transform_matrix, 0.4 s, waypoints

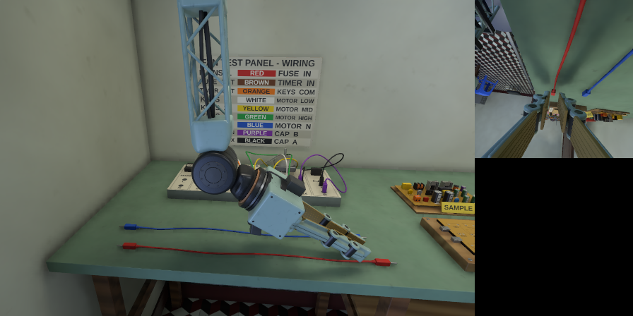R 148 -458 45, -87 0 -50, 0 -100 0, 20. Base. Camera 361 2 416, 8 -93 -36, -100 -8 1
matrix: 0.500 0.000 -0.866 0.148 -0.004 -1.000 -0.002 -0.458 -0.866 0.004 -0.500 0.045; gripper: 0.020
base: 0.000 0.000 0.000

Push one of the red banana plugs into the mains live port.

matrix: 0.495 0.007 -0.869 0.102 0.002 -1.000 -0.007 -0.457 -0.869 0.001 -0.495 0.033
